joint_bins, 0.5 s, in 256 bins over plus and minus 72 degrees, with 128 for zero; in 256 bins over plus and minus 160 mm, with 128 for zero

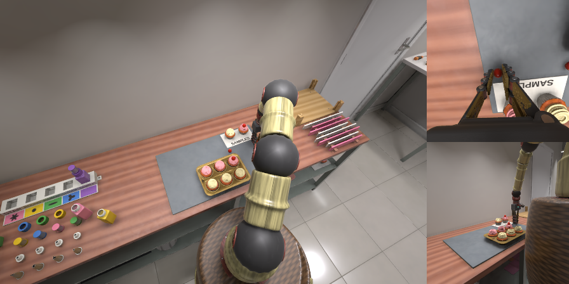R joints 52 55 23 67 0 35 -32, 461 -541 36, 0 0 -100, 33 94 0, 22. Torso joints 421. Camera 37 137 1045, 47 -36 -81, -61 -79 0

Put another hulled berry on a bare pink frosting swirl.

121 105 134 149 128 124 135 42 128
